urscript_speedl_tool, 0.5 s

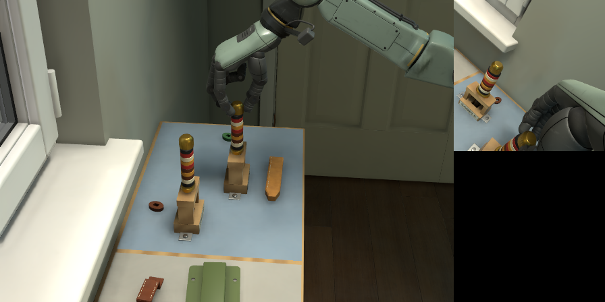R 21 628 1138, 0 100 -1, -100 0 -3, 14, tips 17 40 148, 31 72 150, 8 74 149, -13 49 74. Camera 813, 0 54 84, 100 0 0

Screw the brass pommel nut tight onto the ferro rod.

speedl(in_tool([0.000, 0.000, 0.000, 0.00, -0.01, 0.74]), a=5)
rq_move(255)
set_thumb([0.004, 0.000, -0.001])
set_index([0.000, 0.000, 0.000])
set_middle([0.000, 0.000, 0.000])
set_ring([0.000, 0.002, -0.009])
